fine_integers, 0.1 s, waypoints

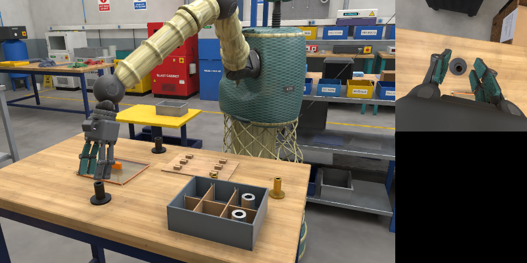R 649 -923 979, 24 -29 -93, -77 -63 0, 51. Base. Camera 1485 -887 1362, -90 29 -33, 31 95 -2
64932,-92337,97925,26534,-12573,5195,5117,0,0,0

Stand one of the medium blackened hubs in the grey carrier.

64765,-92325,96331,26536,-12573,5195,5118,-34,0,10
